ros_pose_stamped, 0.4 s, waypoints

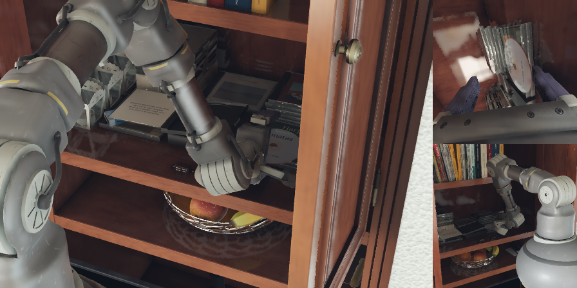R 658 -96 62, 94 0 -35, -35 0 -94, 94. Camera -406 -443 858, 75 32 -58, 39 -92 0
pose: {position: {x: 0.6583, y: -0.0963, z: 0.0624}, orientation: {x: -0.580, y: 0.580, z: -0.403, w: 0.405}}
gripper: {position: 0.0940}

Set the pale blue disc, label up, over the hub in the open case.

pose: {position: {x: 0.6584, y: -0.0959, z: 0.0627}, orientation: {x: -0.580, y: 0.580, z: -0.403, w: 0.405}}
gripper: {position: 0.0584}
